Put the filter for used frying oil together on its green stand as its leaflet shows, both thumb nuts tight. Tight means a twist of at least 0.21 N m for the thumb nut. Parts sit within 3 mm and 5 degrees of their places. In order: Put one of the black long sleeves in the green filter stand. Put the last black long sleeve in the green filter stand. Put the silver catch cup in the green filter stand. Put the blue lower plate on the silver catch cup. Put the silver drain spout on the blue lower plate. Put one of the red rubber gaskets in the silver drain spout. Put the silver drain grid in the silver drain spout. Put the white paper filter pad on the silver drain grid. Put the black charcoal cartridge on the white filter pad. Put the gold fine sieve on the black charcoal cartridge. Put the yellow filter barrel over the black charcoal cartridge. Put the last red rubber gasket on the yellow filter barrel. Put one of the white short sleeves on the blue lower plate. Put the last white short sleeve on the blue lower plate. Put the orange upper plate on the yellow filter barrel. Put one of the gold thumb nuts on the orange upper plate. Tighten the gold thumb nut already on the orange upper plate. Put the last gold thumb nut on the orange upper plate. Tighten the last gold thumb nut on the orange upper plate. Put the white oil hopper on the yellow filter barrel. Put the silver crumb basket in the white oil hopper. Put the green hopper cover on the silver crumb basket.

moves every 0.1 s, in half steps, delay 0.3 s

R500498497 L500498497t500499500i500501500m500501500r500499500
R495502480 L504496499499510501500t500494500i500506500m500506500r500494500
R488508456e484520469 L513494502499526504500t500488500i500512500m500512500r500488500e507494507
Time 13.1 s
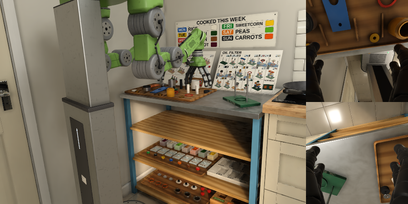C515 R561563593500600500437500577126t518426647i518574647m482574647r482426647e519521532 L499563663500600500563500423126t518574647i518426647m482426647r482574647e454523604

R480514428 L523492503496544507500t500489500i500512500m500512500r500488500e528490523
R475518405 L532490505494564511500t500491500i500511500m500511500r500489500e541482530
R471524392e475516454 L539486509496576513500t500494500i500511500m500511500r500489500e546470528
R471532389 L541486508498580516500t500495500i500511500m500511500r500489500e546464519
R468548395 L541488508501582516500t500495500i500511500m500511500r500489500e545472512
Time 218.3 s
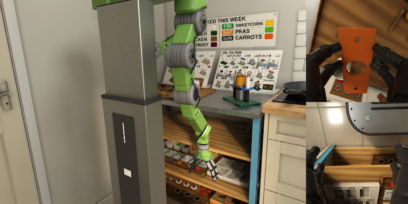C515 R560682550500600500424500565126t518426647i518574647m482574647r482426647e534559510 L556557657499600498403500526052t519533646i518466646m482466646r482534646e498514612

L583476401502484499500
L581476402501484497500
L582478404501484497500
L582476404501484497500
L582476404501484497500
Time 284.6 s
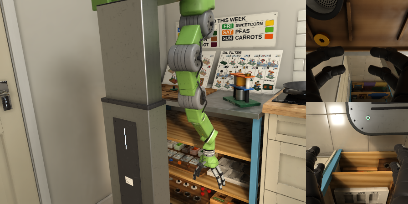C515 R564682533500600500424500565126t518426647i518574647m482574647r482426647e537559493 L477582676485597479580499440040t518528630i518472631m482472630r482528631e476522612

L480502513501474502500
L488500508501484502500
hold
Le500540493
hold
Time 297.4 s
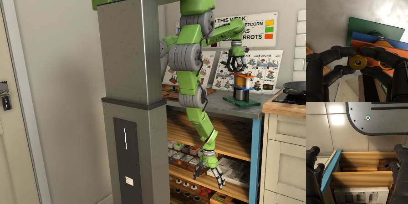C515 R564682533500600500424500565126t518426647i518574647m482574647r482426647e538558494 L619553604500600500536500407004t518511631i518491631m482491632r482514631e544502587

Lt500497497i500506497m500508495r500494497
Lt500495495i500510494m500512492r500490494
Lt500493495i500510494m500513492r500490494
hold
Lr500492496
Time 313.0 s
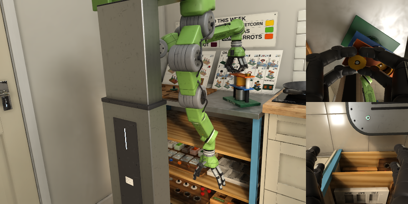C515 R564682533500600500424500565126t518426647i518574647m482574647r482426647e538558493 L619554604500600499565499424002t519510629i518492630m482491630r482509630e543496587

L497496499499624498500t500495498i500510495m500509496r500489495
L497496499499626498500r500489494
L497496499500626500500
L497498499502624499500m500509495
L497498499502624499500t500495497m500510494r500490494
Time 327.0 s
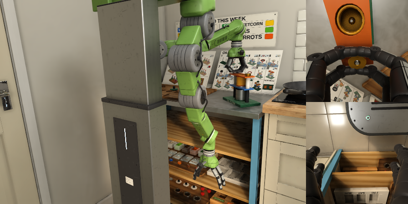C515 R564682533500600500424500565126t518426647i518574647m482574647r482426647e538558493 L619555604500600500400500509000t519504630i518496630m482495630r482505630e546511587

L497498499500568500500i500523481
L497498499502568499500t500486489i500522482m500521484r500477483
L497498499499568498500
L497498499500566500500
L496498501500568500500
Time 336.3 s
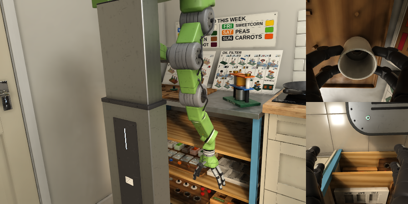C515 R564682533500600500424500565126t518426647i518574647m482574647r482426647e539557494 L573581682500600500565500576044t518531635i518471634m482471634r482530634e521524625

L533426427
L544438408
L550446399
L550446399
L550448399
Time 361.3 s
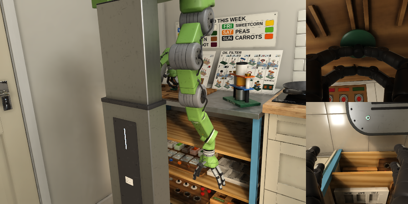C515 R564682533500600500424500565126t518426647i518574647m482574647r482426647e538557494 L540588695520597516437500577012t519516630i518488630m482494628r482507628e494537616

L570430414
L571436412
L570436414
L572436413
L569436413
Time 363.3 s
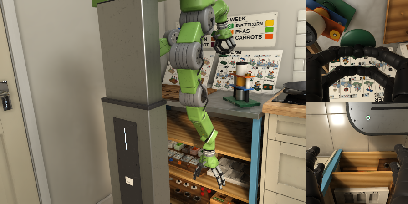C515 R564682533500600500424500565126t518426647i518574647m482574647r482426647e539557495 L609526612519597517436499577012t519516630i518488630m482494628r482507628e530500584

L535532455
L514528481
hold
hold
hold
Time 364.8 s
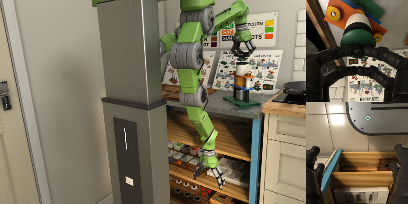C515 R564682533500600500424500565126t518426647i518574647m482574647r482426647e539557494 L626531592520596518436499577012t519516630i518488630m482494628r482507628e541496575

L496516501
L496518501
L497516499
L497508499
L497502499t499493497i501508497
hold
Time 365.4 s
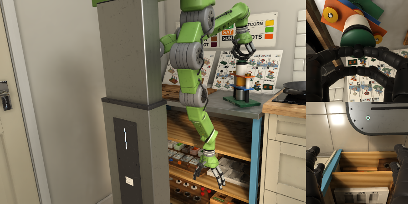C515 R564682533500600500424500565126t518426647i518574647m482574647r482426647e539557494 L626534592518596520436496577012t519516630i518488630m482494628r482507628e541498574

hold
Lt500497498i500505498m500502499r500499499
Lt501500500i500501500m500501500r500499500
Lt501501500i500499500m500499500r500501500
Lt500502500i500499500m500498500r500502500
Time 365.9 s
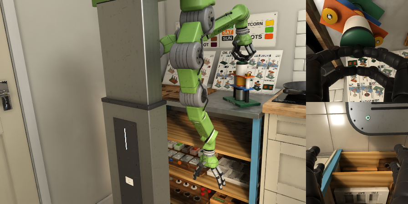C515 R564682533500600500424500565126t518426647i518574647m482574647r482426647e539557494 L626535592519596520436496577011t518515630i518488631m482494628r482507628e541499574

Lt500502500i500498500m500497500r500503500
Lt500503500i500497500m500497500r500503500
Lt500507500i500492499m500488501r500511501
Lt500504500m500488502r500511502
Li500495500m500490502r500510502
hold
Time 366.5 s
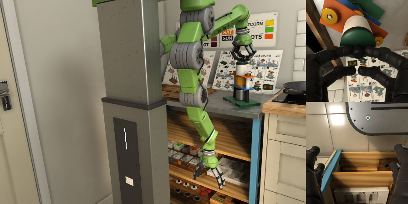C515 R564682533500600500424500565126t518426647i518574647m482574647r482426647e539557494 L626535592518596520436496577019t519519631i518484631m482490628r482510628e541499574

hold
Lm500499501r500501501
L496486501
L496466501
L484448508
L462444523
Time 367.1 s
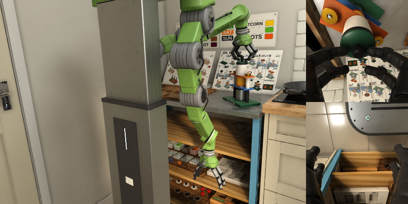C515 R564682533500600500424500565126t518426647i518574647m482574647r482426647e539557494 L626535592519596520436496577028t519523631i518478631m482479630r482521630e541499574

L434458542t500505500i500494500m500494500r500505500
L411488557t500510501i500489501m500489501r500511501
L397512569
L394520571e425548529
L394520569e429542526
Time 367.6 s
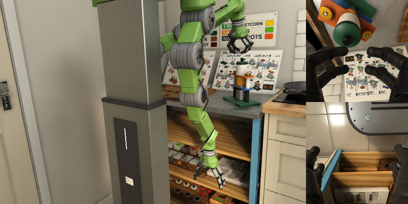C515 R564682533500600500424500565126t518426647i518574647m482574647r482426647e539557494 L622525595519596521436496577028t519523631i518478631m482478631r482522631e536495576

Re502498503 L398518566e436544524
Re506494508 L411514557e450542522
L434512542
L459508525
L481502511
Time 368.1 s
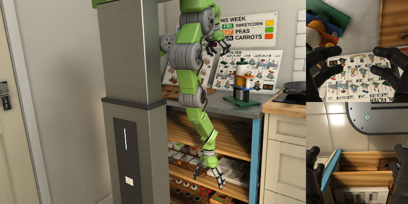C515 R564682533500600500424500565126t518426647i518574647m482574647r482426647e538557494 L593528614520596520436497577049t519533632i518468632m482468632r482532632e517507583

hold
hold
hold
hold
hold
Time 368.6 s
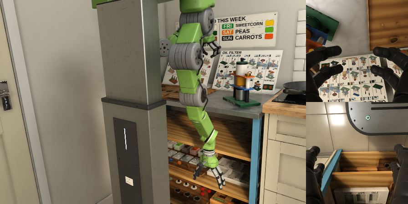C515 R564682533500600500424500565126t518426647i518574647m482574647r482426647e539557495 L584530620519596520436496577049t519533632i518468632m482468632r482533632e511511584

hold
hold
hold
hold
hold
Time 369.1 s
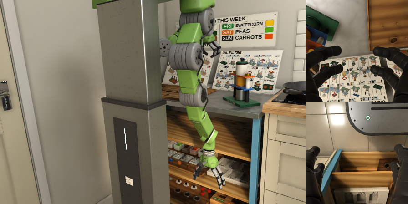C515 R564682533500600500424500565126t518426647i518574647m482574647r482426647e539557495 L584530620519596520436496577049t519533632i518468632m482468632r482533632e511511584

hold
hold
hold
hold
hold
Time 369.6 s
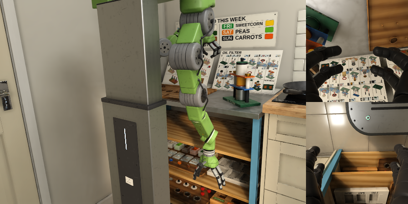C515 R564682533500600500424500565126t518426647i518574647m482574647r482426647e539557495 L584530620519596520436496577049t519533632i518468632m482468632r482533632e512511584

done
